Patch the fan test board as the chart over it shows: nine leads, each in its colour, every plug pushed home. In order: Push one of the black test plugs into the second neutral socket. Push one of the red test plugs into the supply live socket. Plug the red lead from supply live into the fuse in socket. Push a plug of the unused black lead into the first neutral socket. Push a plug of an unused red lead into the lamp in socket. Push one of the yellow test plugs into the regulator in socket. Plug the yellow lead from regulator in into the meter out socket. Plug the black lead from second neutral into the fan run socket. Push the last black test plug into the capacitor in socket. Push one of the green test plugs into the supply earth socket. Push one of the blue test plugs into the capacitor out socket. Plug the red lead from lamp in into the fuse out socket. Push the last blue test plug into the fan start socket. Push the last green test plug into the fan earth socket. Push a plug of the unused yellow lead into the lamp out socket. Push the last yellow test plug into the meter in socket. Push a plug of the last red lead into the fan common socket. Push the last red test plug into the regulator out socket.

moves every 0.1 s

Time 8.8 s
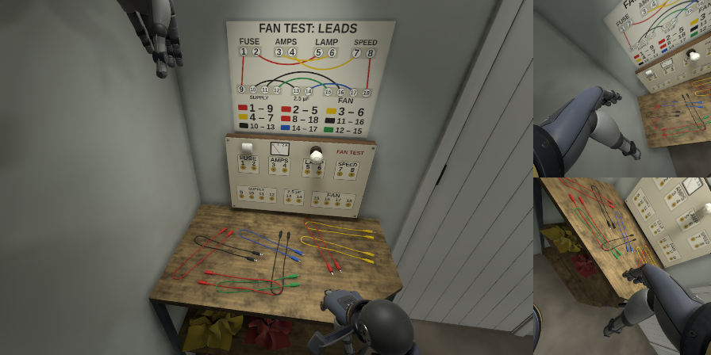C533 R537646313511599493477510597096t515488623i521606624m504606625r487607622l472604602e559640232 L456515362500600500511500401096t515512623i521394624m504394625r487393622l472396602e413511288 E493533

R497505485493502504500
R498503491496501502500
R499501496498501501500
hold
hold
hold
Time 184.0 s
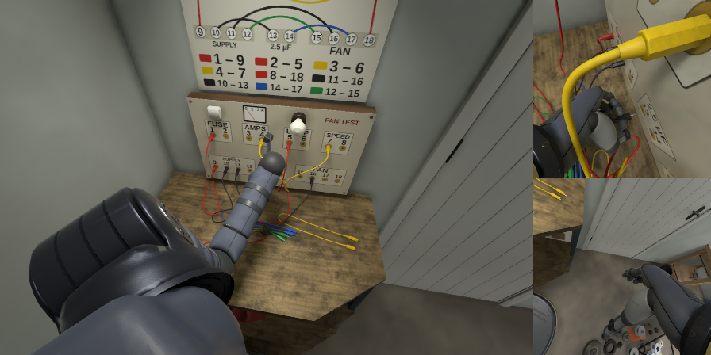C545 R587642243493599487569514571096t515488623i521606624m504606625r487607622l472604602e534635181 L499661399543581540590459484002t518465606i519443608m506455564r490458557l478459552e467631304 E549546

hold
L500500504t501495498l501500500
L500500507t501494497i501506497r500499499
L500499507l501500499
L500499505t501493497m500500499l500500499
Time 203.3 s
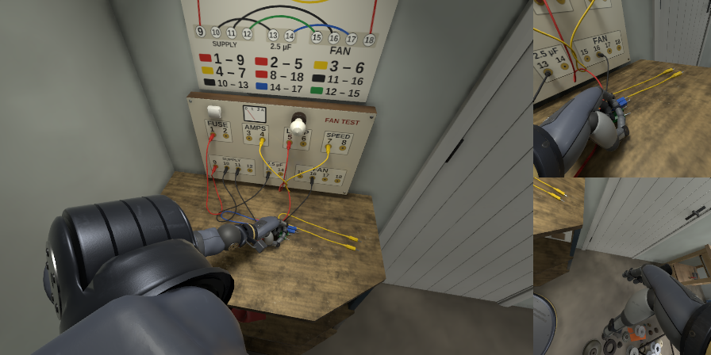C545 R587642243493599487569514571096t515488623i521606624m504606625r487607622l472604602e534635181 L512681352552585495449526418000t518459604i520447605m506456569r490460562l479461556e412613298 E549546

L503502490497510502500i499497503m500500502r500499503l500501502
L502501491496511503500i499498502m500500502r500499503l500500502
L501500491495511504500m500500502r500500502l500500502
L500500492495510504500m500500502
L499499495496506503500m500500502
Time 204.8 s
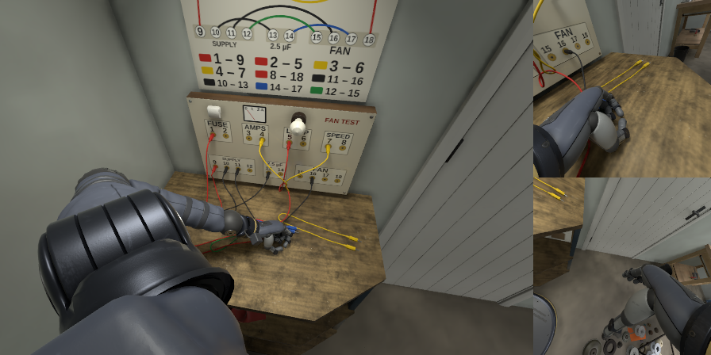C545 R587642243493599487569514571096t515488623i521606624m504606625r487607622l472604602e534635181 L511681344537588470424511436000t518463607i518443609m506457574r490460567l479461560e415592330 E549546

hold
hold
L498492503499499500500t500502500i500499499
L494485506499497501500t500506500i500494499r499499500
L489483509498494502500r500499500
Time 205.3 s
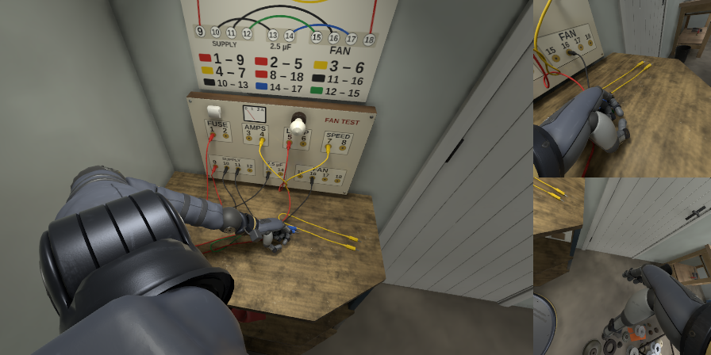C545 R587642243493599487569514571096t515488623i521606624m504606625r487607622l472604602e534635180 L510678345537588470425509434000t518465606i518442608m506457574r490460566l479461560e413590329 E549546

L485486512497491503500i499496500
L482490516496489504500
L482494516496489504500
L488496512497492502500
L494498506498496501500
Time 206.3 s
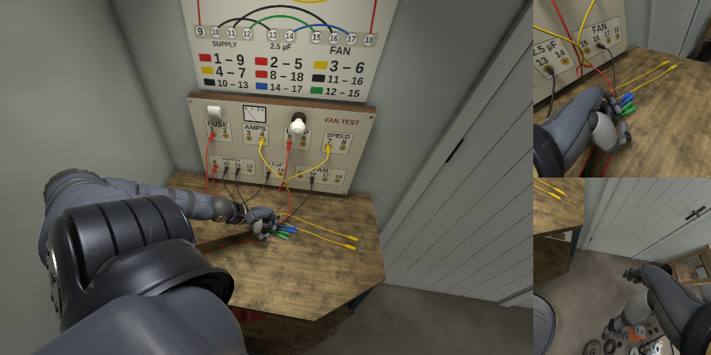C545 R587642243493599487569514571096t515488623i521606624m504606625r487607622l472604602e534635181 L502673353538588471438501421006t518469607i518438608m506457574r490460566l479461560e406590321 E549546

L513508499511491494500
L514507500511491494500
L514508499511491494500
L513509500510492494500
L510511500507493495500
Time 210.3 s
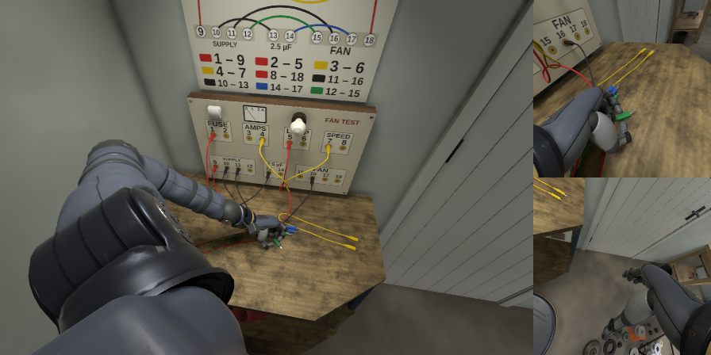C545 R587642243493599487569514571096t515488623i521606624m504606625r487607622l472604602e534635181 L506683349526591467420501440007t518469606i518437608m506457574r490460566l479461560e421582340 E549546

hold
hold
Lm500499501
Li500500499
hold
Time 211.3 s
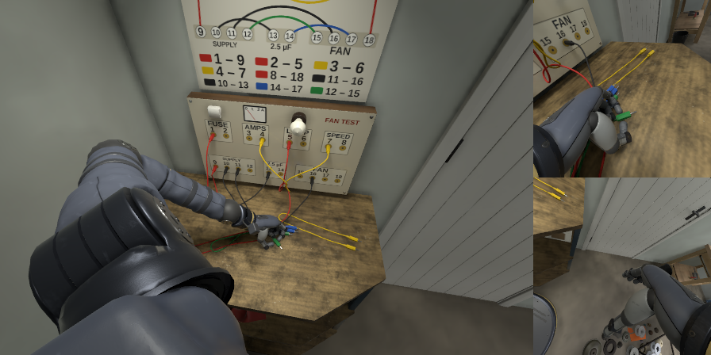C545 R587642243493599487569514571096t515488623i521606624m504606625r487607622l472604602e534635181 L505683350526591468420501440007t518469606i518438607m506457574r490460566l479461560e421582340 E549546

L500502499t500495501i500504501m500499500
L500501499t500495500i500505500
L501501499i501505500
Lt500502499i500501499m500500501
Lt500499498i501504497m500500499r500500499l500500499
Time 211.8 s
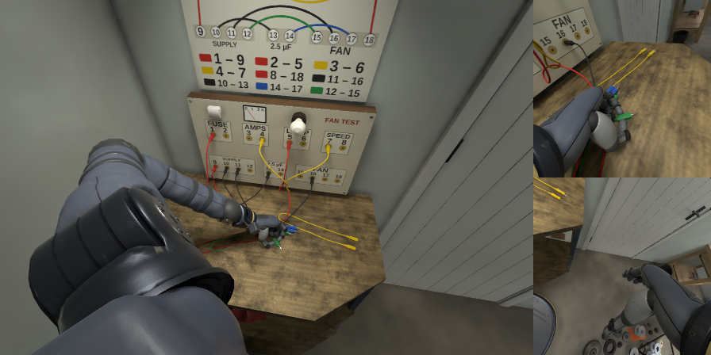C545 R587642243493599487569514571096t515488623i521606624m504606625r487607622l472604602e534635181 L506683350526591467420501440003t518466607i519441609m506456574r490460566l479461560e421581340 E549546

L500502499t501495497i501507496m500500497r500500497l501500497
Lt501492497i502509496
L499502498t501492497m500500497r500500497
L499495498m500500497r500500497l501500497
L499480498t501492496m500500497
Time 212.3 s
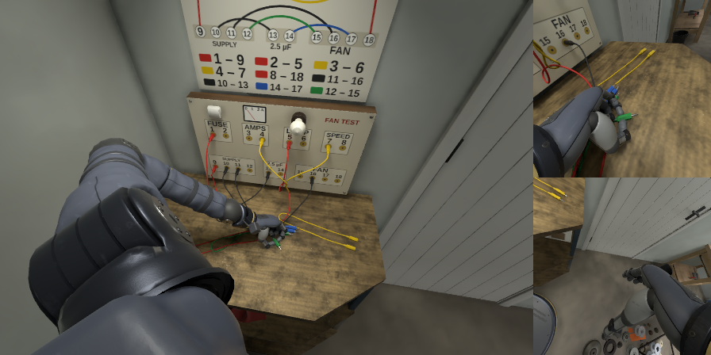C545 R587642243493599487569514571096t515488623i521606624m504606625r487607622l472604602e534635181 L506682350526591467420501440001t518466606i520443607m506456570r490460562l479461557e421581341 E549546

L500467499i500508496m500500497r500500497
L499463499m500500497r500500497l500500498
L499465499500499500500
L498468501500497499500t501492496m500500497r500499497l500500498
L497474502500494499500
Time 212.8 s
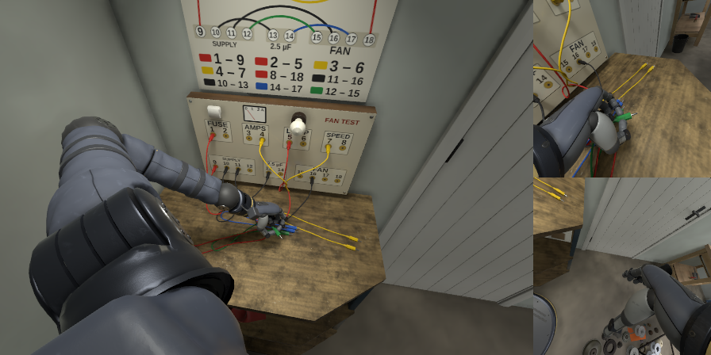C545 R587642243493599487569514571096t515488623i521606624m504606625r487607622l472604602e534635181 L505665350527591468422501438001t518466606i519443607m506456565r490460558l479461553e415568341 E549546

L497482503501493499500
L497487504501493499500m500499499r499499499l500499499e491493494
L497489505501493499500e493492496
L497490506501491498500e492496494
L495492506502488498500m500499499r500499499l500499499
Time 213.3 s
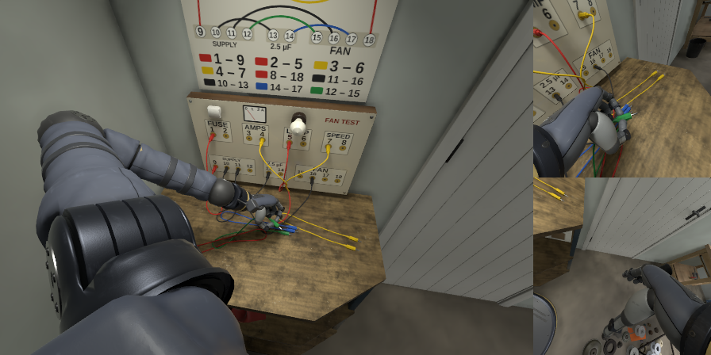C545 R587642243493599487569514571096t515488623i521606624m504606625r487607622l472604602e534635181 L504657352532591473431503428001t518466606i519443607m506455563r490459557l479460552e410564337 E549546

L493492508503486498500
L491492511503483498500
L489494514504477497500
L487496516505473497500e480537462
L485498516506471497500e486542460
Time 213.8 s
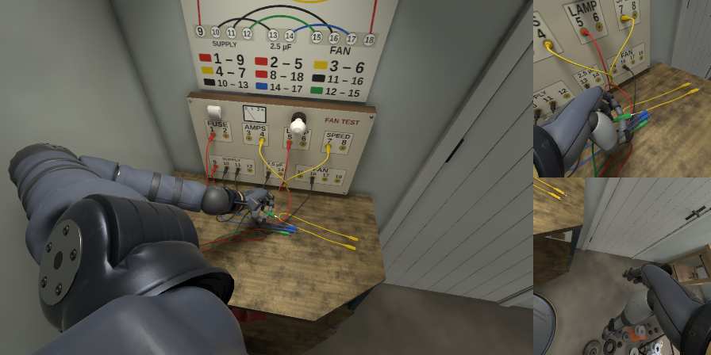C545 R587642243493599487569514571096t515488623i521606624m504606625r487607622l472604602e534635181 L499654360543590493462511408002t518466606i519443607m506455562r490458556l478459551e400575324 E549546

L485499515506470498500e493545460
L484501514506470499500e500548461
L484502513507470499500e507547464
L483503512507470500500
L483504512507470501500
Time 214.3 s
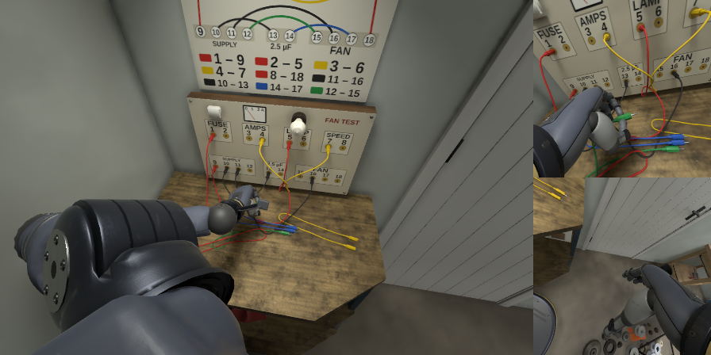C545 R587642243493599487569514571096t515488623i521606624m504606625r487607622l472604602e534635181 L490654369540588527516523404002t518466606i519443607m506455562r490458556l478459551e401599304 E549546

L483505512506470502500e527543477
L484505513506470503500e532539484
L486505515506470503500e538537490
L488504516505470504500e543535496
L490502518505470504500e548532503
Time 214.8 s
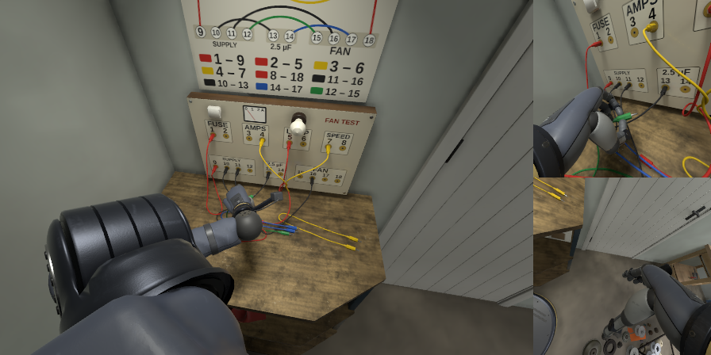C545 R587642243493599487569514571096t515488623i521606624m504606625r487607622l472604602e534635181 L481656377513584552562534429002t518466606i519443607m506455562r490458556l478459551e419620296 E549546

L493502519505471505500e551526509
L495502521504472505500e553520514
L497501522503473505500e552513519
L499502522502477504500
L500504523502481504500
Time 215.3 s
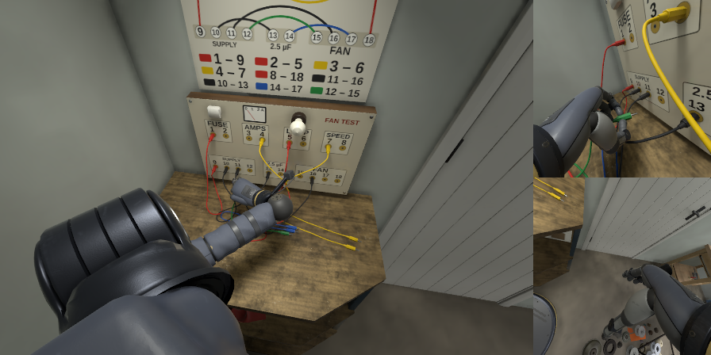C545 R587642243493599487569514571096t515488623i521606624m504606625r487607622l472604602e534635181 L477657388479580556584544469002t518466606i519443607m506455562r490458556l478459551e446629303 E549546

L500505524502484503500
L501505524501488502500
L502506523500494501500
L503506520
L502504513
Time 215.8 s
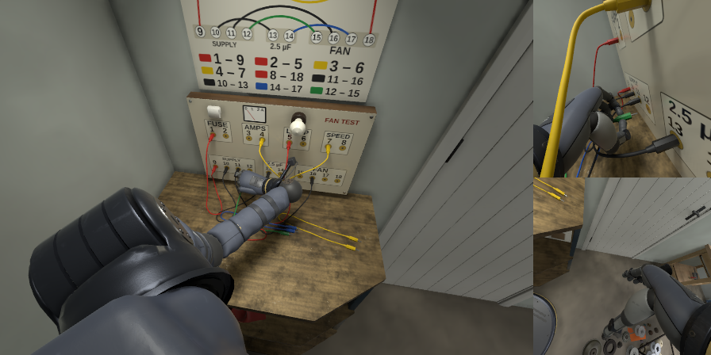C545 R587642243493599487569514571096t515488623i521606624m504606625r487607622l472604602e534635180 L478660399466579552587547485002t518466606i519443607m506455562r490458556l478459551e461627313 E549546

hold
hold
L500499500
hold
hold
L502498504t501490495i502509495r500499500l500499500
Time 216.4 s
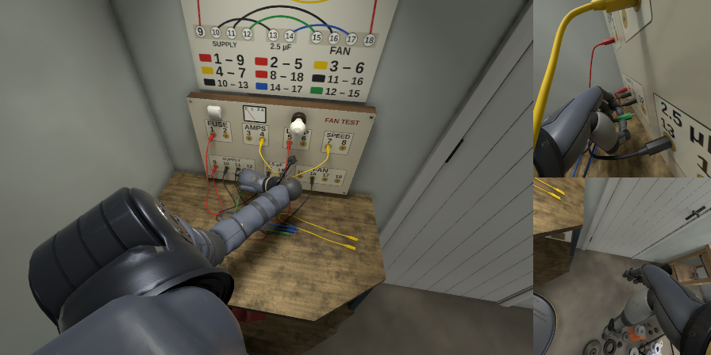C545 R587642243493599487569514571096t515488623i521606624m504606625r487607622l472604602e534635181 L478660402467579552587547485002t518466606i519443607m506455562r490458556l478459551e462626314 E549546

L503496508t501487493i502512493
L503496507t501486493
L501499504i501513493
L500499503
L500499503t504486492
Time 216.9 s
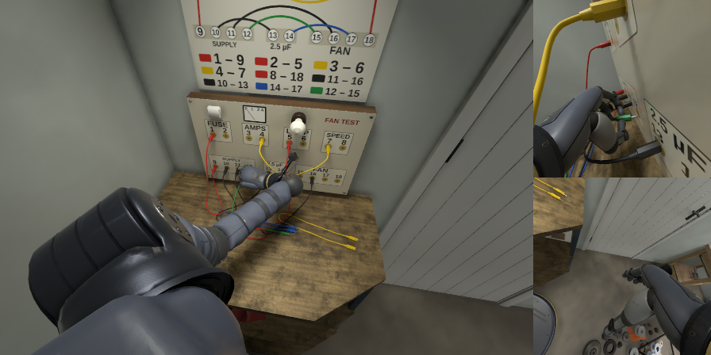C545 R587642243493599487569514571096t515488623i521606624m504606625r487607622l472604602e534635181 L479659405467579552587547485001t516465606i519444607m506455562r490457556l478458551e464625316 E549546

L501500503
L502500502
L502499503
L502499504501500500500
L502500506502501500500
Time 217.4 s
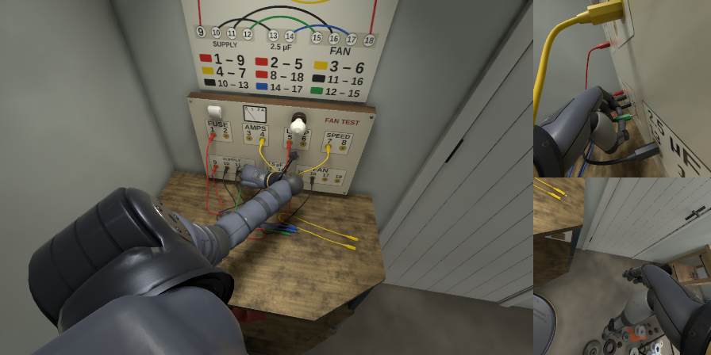C545 R587642243493599487569514571096t515488623i521606624m504606625r487607622l472604602e534635181 L480659406466578552587547485001t516465606i519444607m506455562r490457556l478458551e465625317 E549546

L503500507503502499500
hold
L502500507
Lt506486493
hold
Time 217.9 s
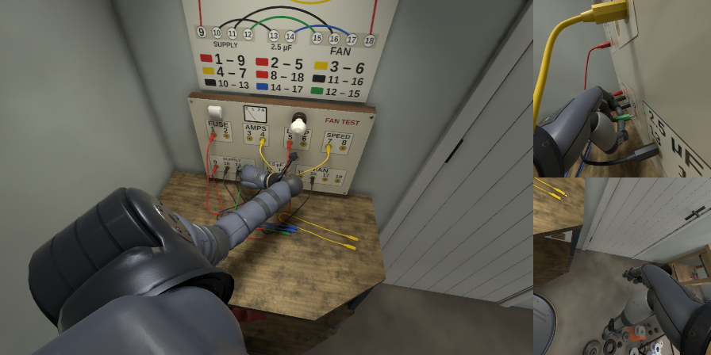C545 R587642243493599487569514571096t515488623i521606624m504606625r487607622l472604602e534635181 L480659407468577555587547485001t515465606i519444607m506455562r490457556l478458551e464625317 E549546

hold
hold
L502500501
L501500495
L500500493
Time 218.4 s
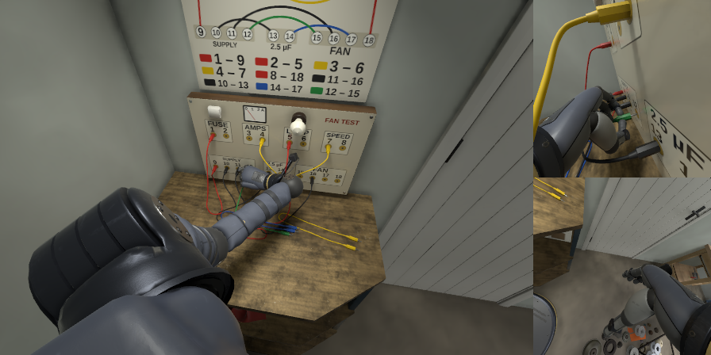C545 R587642243493599487569514571096t515488623i521606624m504606625r487607622l472604602e534635181 L480659405468577555587547485001t518465606i519444607m506455562r490457556l478458551e463626315 E549546

L499500492
hold
L499499497
hold
hold
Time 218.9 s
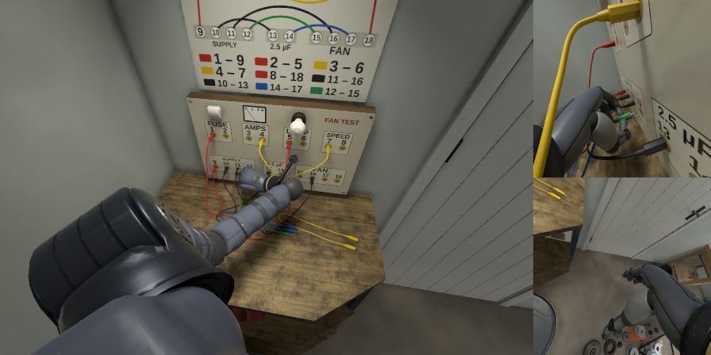C545 R587642243493599487569514571096t515488623i521606624m504606625r487607622l472604602e534635181 L479659403468577555587547485001t519465606i519444608m506455562r490457556l478458551e462627314 E549546

hold
hold
hold
hold
L498504502
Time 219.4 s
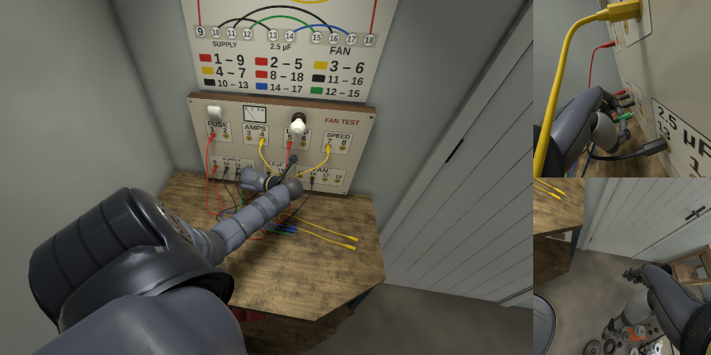C545 R587642243493599487569514571096t515488623i521606624m504606625r487607622l472604602e534635181 L479659403468577555587547485001t519465606i519444608m506455562r490457556l478458551e462627314 E549546

L497506504
L498504505
L500501504
L501500503
L501500503
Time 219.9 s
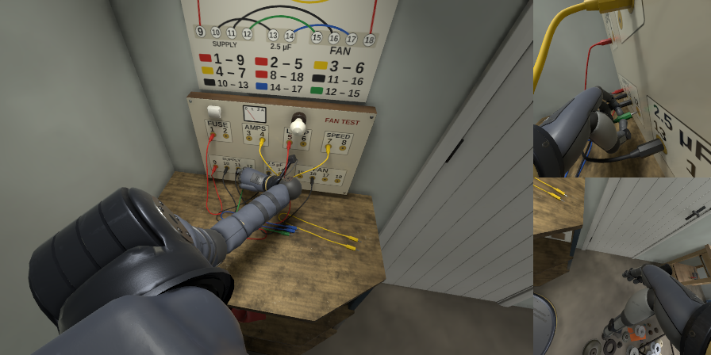C545 R587642243493599487569514571096t515488623i521606624m504606625r487607622l472604602e534635181 L479661405468577555587547485001t519465606i519444608m506455562r490457556l478458551e463626315 E549546

L501498503
L501497502
L502496502501500500500
L502496502
L502497503502501500500
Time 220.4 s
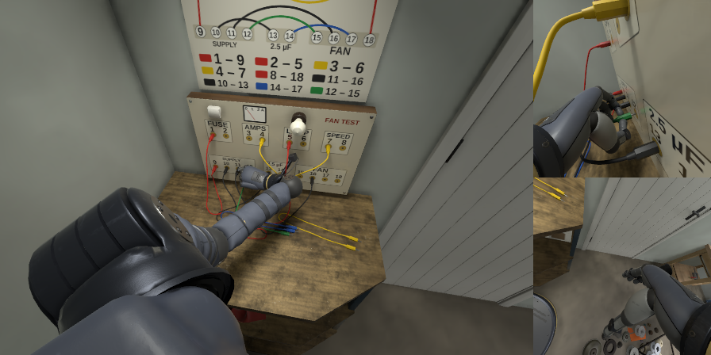C545 R587642243493599487569514571096t515488623i521606624m504606625r487607622l472604602e534635181 L480659406468577555587547485001t518465606i519444608m506455562r490457556l478458551e464626316 E549546

L502499504502502500500
L501499504502501500500
L501499504
hold
L501499502501501499500
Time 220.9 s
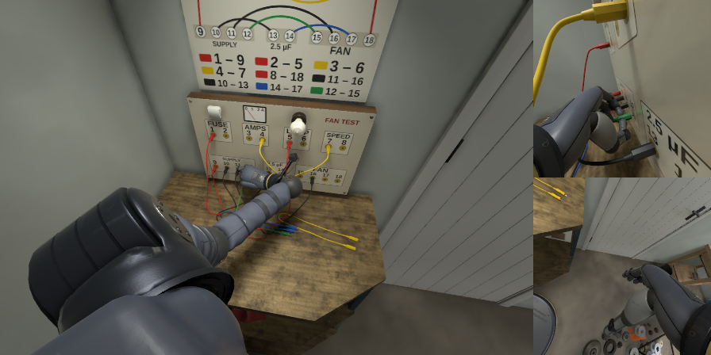C545 R587642243493599487569514571096t515488623i521606624m504606625r487607622l472604602e534635181 L480659407468576557587547485001t518465606i519444608m506455562r490457556l478458551e464625316 E549546

hold
hold
L501500501500500500500
L501499502t502483490i503515490
L501499504502501500500t503477485i505520485m500500501
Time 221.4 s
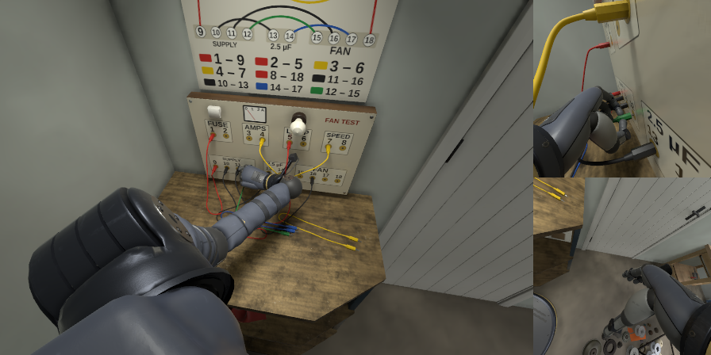C545 R587642243493599487569514571096t515488623i521606624m504606625r487607622l472604602e534635181 L480659407469575558587547485001t518465606i519444608m506455562r490457556l478458551e463626316 E549546

L502499507503502499500i505521484
L502500509504502499500t504476484i505522484
L503499511505503499500t505476484
L503499512505503499500
L503499513504503499500
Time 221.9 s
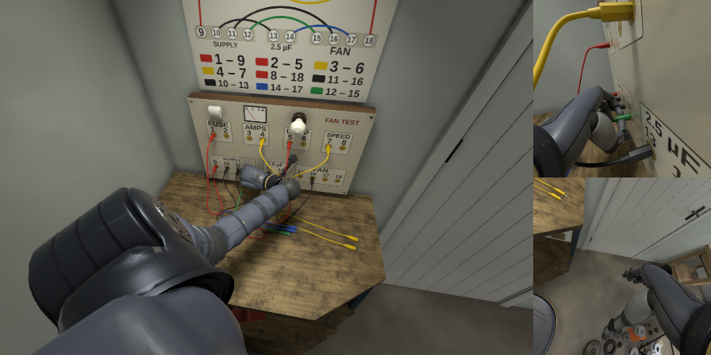C545 R587642243493599487569514571096t515488623i521606624m504606625r487607622l472604602e534635182 L480659410472572563587547485000t516464606i518443608m506455563r490457556l478458551e463626317 E549546

L503499512
L502499512
L502499512501501500500
hold
hold
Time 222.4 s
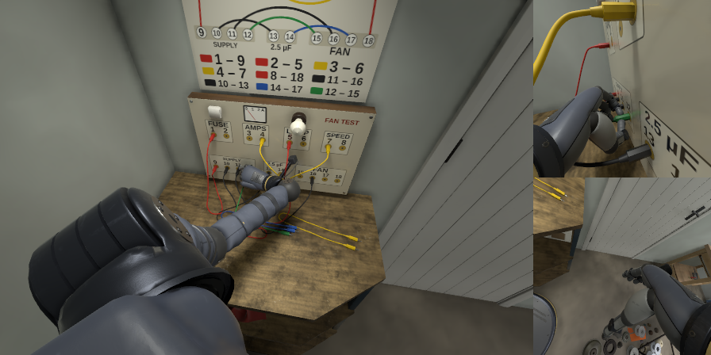C545 R587642244493599487569514571096t515488623i521606624m504606625r487607622l472604602e534635182 L481659411473570566587547485000t515464605i518443608m506455563r490457556l478458551e463626317 E549546

Lt505477485m500500499
L502499510
L501499506t505483490i504517489m500501502r500501502l501501501
L500499499500500500500t503494497i501505496m500502507r500501504l501503503
L501496489t503503500i500496499m500501507r500503507l501502505e490503495
L502492478t502504501i499494500r500502508
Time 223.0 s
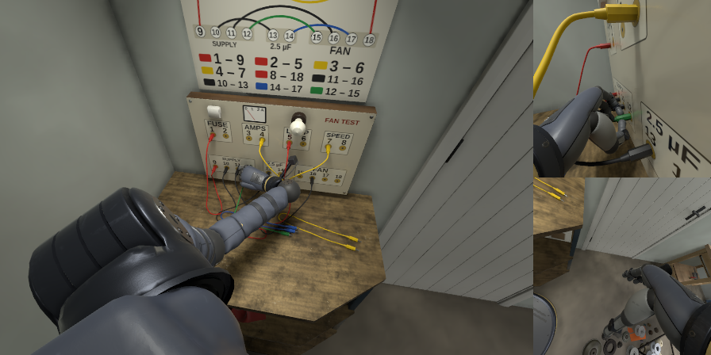C545 R587642243493599487569514571096t515488623i521606624m504606625r487607622l472604602e534635180 L480658408473570566587547486001t517465606i518442608m506457568r490459560l479460554e461626314 E549546

L500489466t501505501i499494499m500500502l500501503
L499489460t500503501i499497500m500500502l500500502
L498491457t500501500m500500502l500500502e489512465
L498492457500502500500m500500502e494515454
L498495461498511498500i500501500m500500502l500500502e479510455
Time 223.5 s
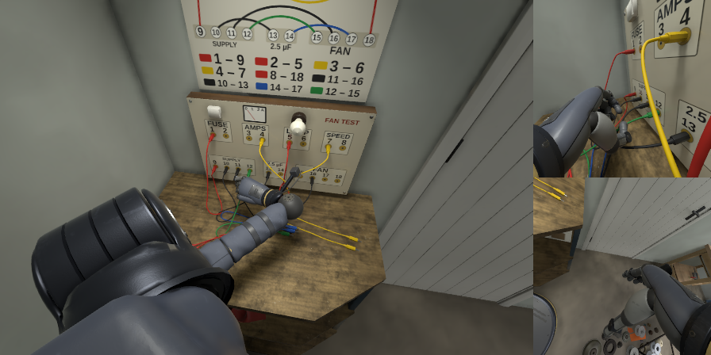C545 R587642243493599487569514571096t515488623i521606624m504606625r487607622l472604602e534635181 L480653388474570566587547484008t518469606i518437608m506456571r490460566l478461558e454632299 E549546

L500496467496521496500m500500502e458500464
L500497471495526494500m500500502e447492471
L501498473494527494500e446486477
L505499475493527495500e448481483
L509499477493527496500e452476490
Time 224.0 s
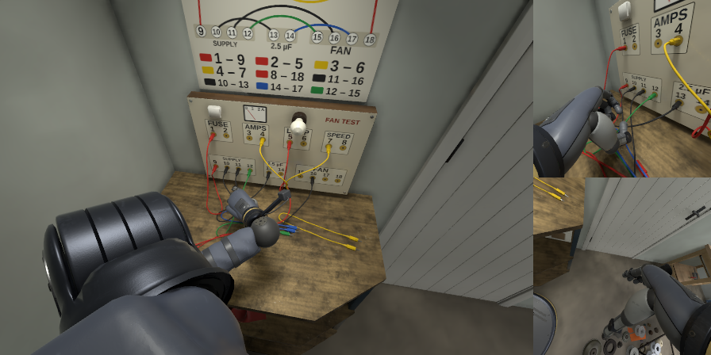C545 R587642243493599487569514571096t515488623i521606624m504606625r487607622l472604602e534635181 L483652372510578562574535443007t518469606i518437608m506457574r490460566l478461559e428627284 E549546

L512500479493527496500e456474497
L514502481492527496500e460472504
L517504483491527497500e466472512
L519505486491526498500e471472520
L521508490492526499500e477472528
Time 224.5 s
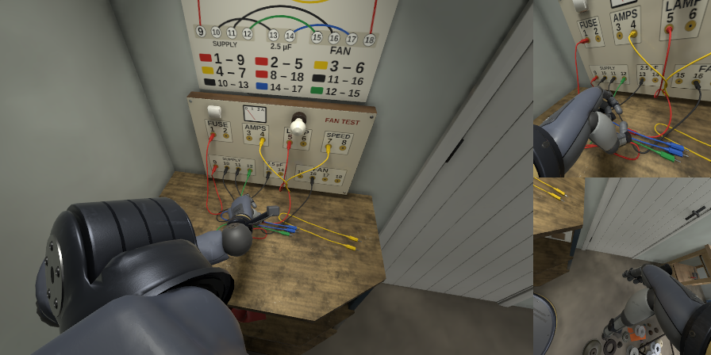C545 R587642243493599487569514571096t515488623i521606624m504606625r487607622l472604602e534635181 L492654361540584537539521410007t518469606i518437608m506457574r490460566l478461559e408613288 E549546

L522511493492527500500
L521514495491527501500
L519517496491526501500
L518521498492524502500
L515524501493522502500e507478542
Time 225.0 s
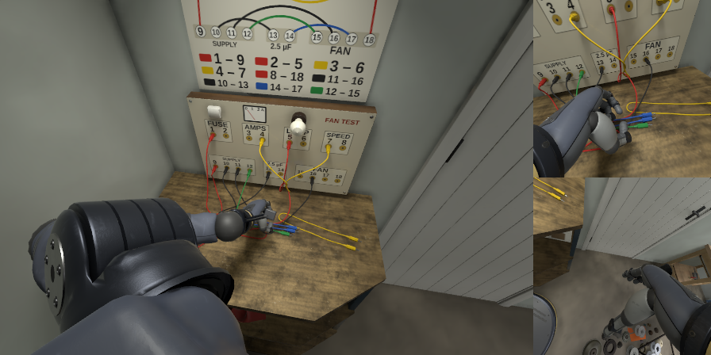C545 R587642243493599487569514571096t515488623i521606624m504606625r487607622l472604602e534635181 L503662356548588502493506400007t518469606i518437608m506457574r490460566l478461559e404599308 E549546

L511526502495517502500e510487532
L506527502497511501500e510497519
L503520501498506501500e507503508
L501509501499503500500e504502503
L500503500500501500500
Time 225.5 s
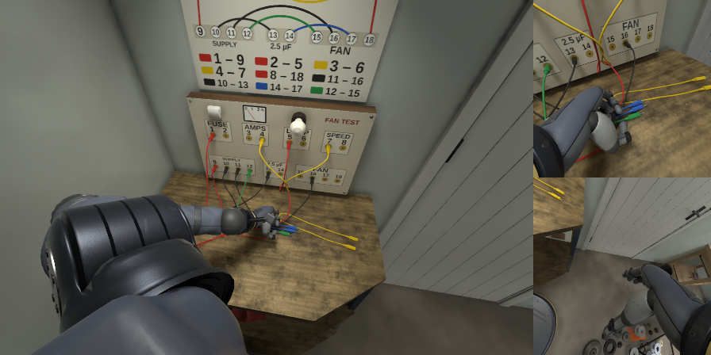C545 R587642243493599487569514571096t515488623i521606624m504606625r487607622l472604602e534635181 L506673356545588488473500404007t518469606i518437608m506457574r490460566l478461559e408597317 E549546

L500501500
hold
hold
L506504500505500499500
L512509501510500497500
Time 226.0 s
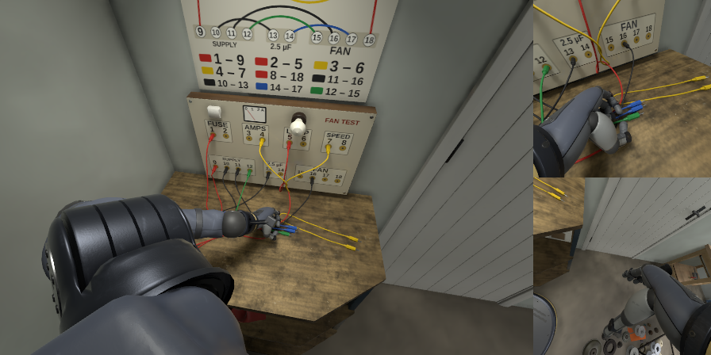C545 R587642243493599487569514571096t515488623i521606624m504606625r487607622l472604602e534635180 L507674357546588490473503404007t518469606i518437608m506457574r490460566l478461559e408599315 E549546

L514511500512500496500
L512511500511499497500
L508512500508499498500
L505512500505500499500
L503510500
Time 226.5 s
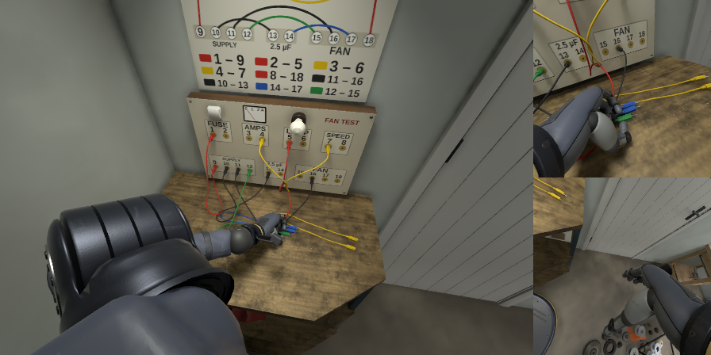C545 R587642243493599487569514571096t515488623i521606624m504606625r487607622l472604602e534635181 L513681357550587505474520406007t518469606i518437608m506457574r490460566l478461559e414614301 E549546

L501506500501500500500
L500503499502501499500
L499502497503502499500
L498501497502504500500
L498501497500506500500
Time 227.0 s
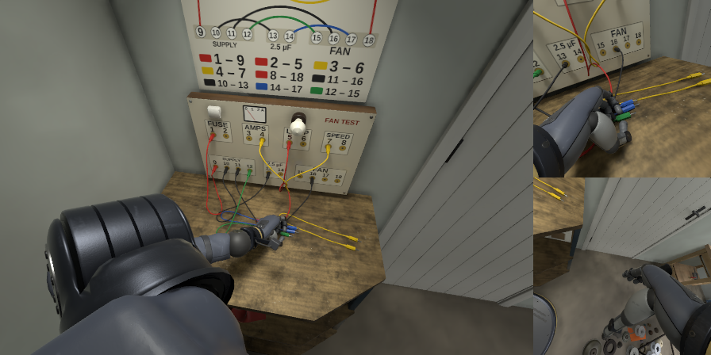C545 R587642243493599487569514571096t515488623i521606624m504606625r487607622l472604602e534635181 L513682357551586505470524408006t518468606i518437608m506457574r490460566l478461559e415616299 E549546

L498502496499507500500
L497502496499508500500
L497502495498508501500t499501501
L497502495498508501500t498501501
L498502495498508501500t498502501
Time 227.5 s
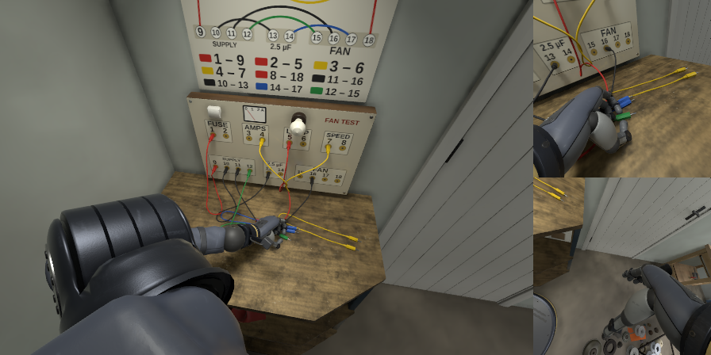C545 R587642243493599487569514571096t515488623i521606624m504606625r487607622l472604602e534635181 L512682354550586496457521412005t518467606i518437608m506457574r490460566l478461559e412610306 E549546

L498502495498508501500
L498502496495508502500
L498502496492508504500t498502501
L498502496490508506500t498502501
L496503497489507508500
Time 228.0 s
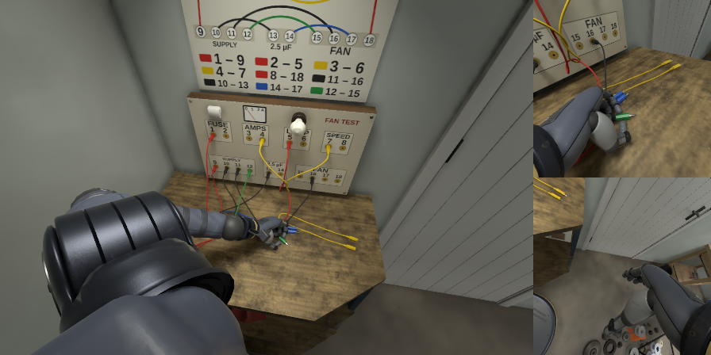C545 R587642243493599487569514571096t515488623i521606624m504606625r487607622l472604602e534635181 L511683351544588480445509417006t517468606i518437608m506457574r490460566l478461559e413598322 E549546

L495503499492504506500t499503501
hold
Ll501500500
hold
L499502500499499500500
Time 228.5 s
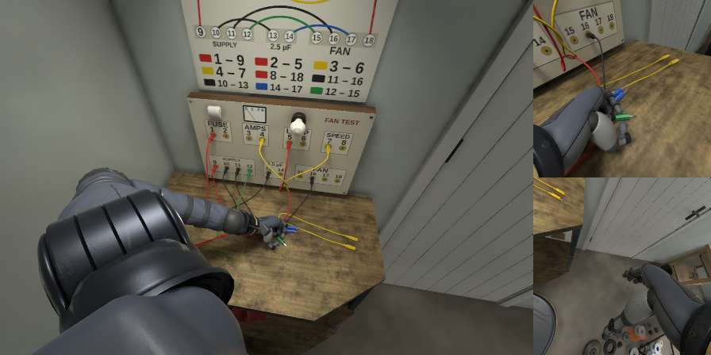C545 R587642243493599487569514571096t515488623i521606624m504606625r487607622l472604602e534635181 L509683351538588473442500419008t517470607i518438608m506457574r490460566l479461559e415592330 E549546

Lm500500501l500501500
Lt501500500
hold
L500502499500502500500t501495499i501505500
L502501500500508500500
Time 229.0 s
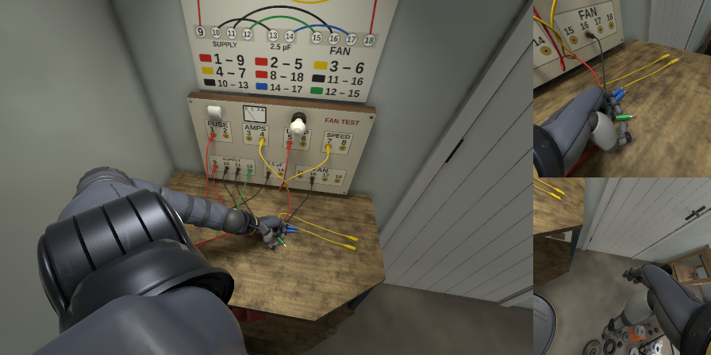C545 R587642243493599487569514571096t515488623i521606624m504606625r487607622l472604602e534635181 L509683351537589472440500420005t518468606i518440608m507457574r490460566l479461559e416591331 E549546

L502500501499513500500t500495500i500499500
L502500502499510499500t500499500i499500500
Lt500499498i500504498m500500499l500499499
L501501499t500496497i501508497m500500497r500500497l501499498
Lt501493496i502509496m500500497l501500497
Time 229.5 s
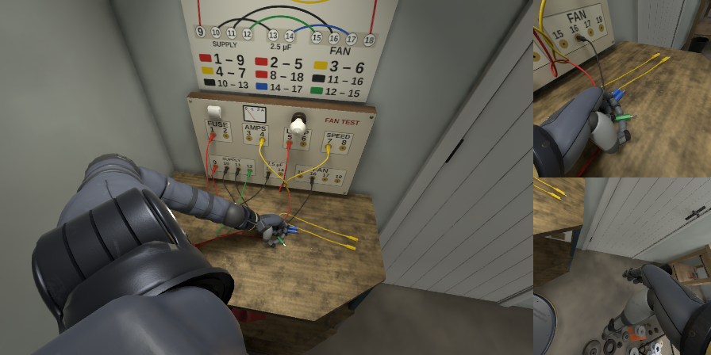C545 R587642243493599487569514571096t515488623i521606624m504606625r487607622l472604602e534635181 L510683352534588468431500427002t517466606i518442607m507457573r490460564l479461558e419587336 E549546

Li502508497m500500497r500500497l501500497
L501500497i501508497m500500497r500500497
L501495489500502500500t501492497m500500497r500500497l500500498
L502491480500504500500t500492496i501508496m500500497r500500497l500500498
L504491475500506500500t500491496m500500497r500500497l500500498
